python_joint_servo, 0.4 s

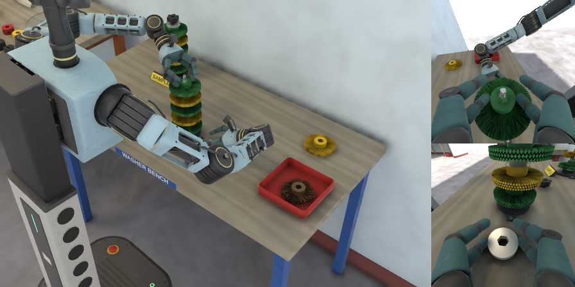R joints 36 32 -46 58 111 -82 -14, 468 -121 31, -22 86 -47, 97 25 0, 35, tips 19 -28 131, 19 24 130, -19 33 131, -19 -33 131. L joints 74 42 -82 91 136 -57 16, 468 -2 241, -19 -86 -46, -98 22 0, 51, tips 19 34 131, 19 -33 131, -19 -31 131, -19 30 131. Torso joints 674. Base. Camera -528 -1114 1244, 54 53 -66, 69 -72 0
right.servo_j([0.632, 0.553, -0.804, 1.019, 1.941, -1.433, -0.240])
right.gripper.move(0.035)
right.move_thumb(0.019, -0.028, 0.131)
right.move_index(0.019, 0.024, 0.130)
right.move_middle(-0.019, 0.033, 0.131)
right.move_ring(-0.019, -0.033, 0.131)
left.servo_j([1.294, 0.730, -1.432, 1.590, 2.381, -0.996, 0.278])
left.gripper.move(0.051)
left.move_thumb(0.019, 0.034, 0.131)
left.move_index(0.019, -0.033, 0.131)
left.move_middle(-0.019, -0.031, 0.131)
left.move_ring(-0.019, 0.030, 0.131)
torso.move(0.674)
base.move(0.000, 0.000, 0.000)

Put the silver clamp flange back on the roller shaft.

right.servo_j([0.641, 0.676, -0.744, 1.302, 1.973, -1.440, -0.015])
right.gripper.move(0.046)
right.move_thumb(0.019, -0.031, 0.132)
right.move_index(0.019, 0.031, 0.131)
right.move_middle(-0.019, 0.030, 0.131)
right.move_ring(-0.019, -0.029, 0.131)
left.servo_j([1.299, 0.748, -1.426, 1.590, 2.382, -1.016, 0.274])
left.gripper.move(0.056)
left.move_thumb(0.019, 0.036, 0.131)
left.move_index(0.019, -0.036, 0.131)
left.move_middle(-0.019, -0.036, 0.131)
left.move_ring(-0.019, 0.036, 0.131)
